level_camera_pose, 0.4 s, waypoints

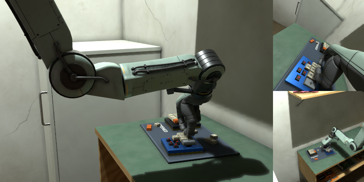R 147 354 904, 0 100 0, -11 0 99, 3, tips 22 41 129, 24 72 130, 8 54 78, -13 51 69. Camera 394, 0 23 97, 100 2 0
R537588476500600500489500599003t500500500i500500500m500500500r500500500

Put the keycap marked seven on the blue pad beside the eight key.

R537588476500600500489500599005t500499500i500501500m500499501r500500501
